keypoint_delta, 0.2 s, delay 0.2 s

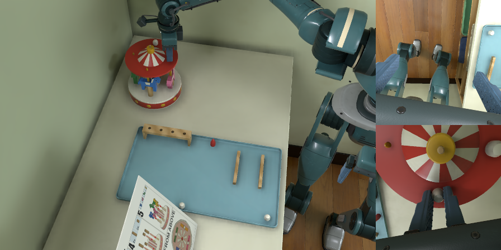R -69 901 929, -2 100 -1, -8 0 100, 17. L 420 810 392, 0 100 0, -91 0 40, 110. Base. Camera 1870, -1 82 58, 100 1 0

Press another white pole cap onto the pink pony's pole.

R500510500499499516502499482 B500500500
